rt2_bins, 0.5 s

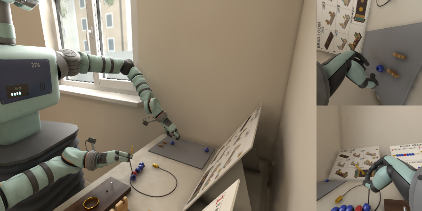R 432 42 896, 70 60 -39, 70 -48 53, 0, tips 15 31 90, 16 42 92, 6 37 53. L 536 350 838, 23 36 -91, -83 55 0, 16, tips 14 -19 91, 14 -60 92, 5 -36 62. Base. Camera 658 -462 1242, -24 93 -27, 97 24 0

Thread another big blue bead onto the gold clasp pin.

0 128 128 128 128 128 128 255 128 128 128 128 128 128 128 128 128 127 127 110 128 128 128 218 128 126 128 128 130 127 128 127 128 128 128 128
